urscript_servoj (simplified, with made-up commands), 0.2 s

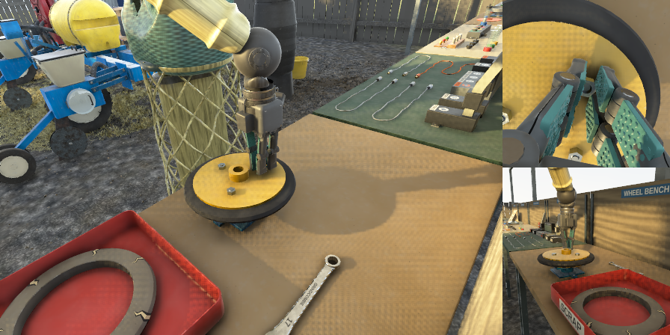R joints 110 21 44 103 -77 -50 148, 707 -47 113, 0 0 -100, 98 21 0, 12. Torso joints 798. Base. Camera 1199 -282 462, -77 32 -55, 43 90 -7
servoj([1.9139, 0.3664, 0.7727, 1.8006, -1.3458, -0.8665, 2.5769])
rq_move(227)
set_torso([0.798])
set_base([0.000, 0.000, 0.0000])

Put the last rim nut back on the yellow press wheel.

servoj([1.9159, 0.3621, 0.7679, 1.8010, -1.3430, -0.8610, 2.6100])
rq_move(255)
set_base([0.000, 0.000, 0.0003])
